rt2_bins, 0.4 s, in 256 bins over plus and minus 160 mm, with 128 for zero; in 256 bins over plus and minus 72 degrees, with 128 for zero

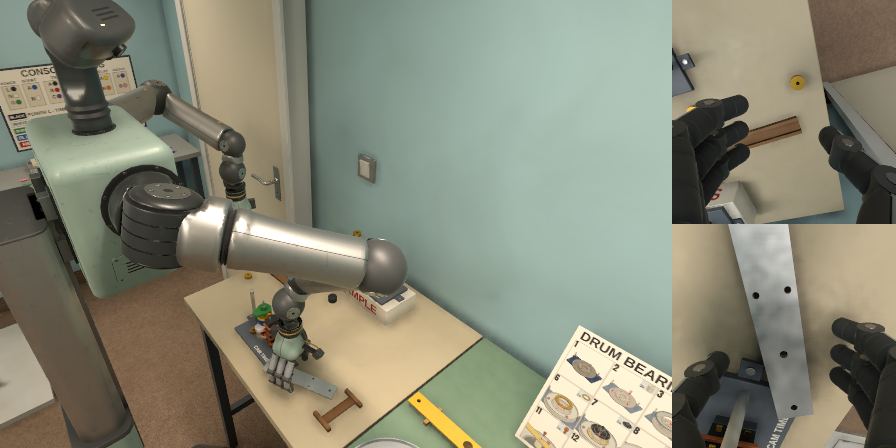R 314 -168 33, 0 0 -100, -93 -38 0, 84, tips 0 -55 146, 23 46 147, 0 46 147, -23 47 147. L 410 258 189, 1 0 -100, 34 94 0, 58, tips 0 38 145, 23 -37 146, 0 -37 147, -23 -36 146. Base. Camera -56 -811 939, 53 66 -53, 78 -62 0

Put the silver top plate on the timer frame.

0 129 126 128 128 128 132 130 128 137 128 128 124 128 128 124 128 128 124 128 128 128 128 128 128 128 138 128 128 128 128 128 128 128 128 128 128 128 128 128 128 128
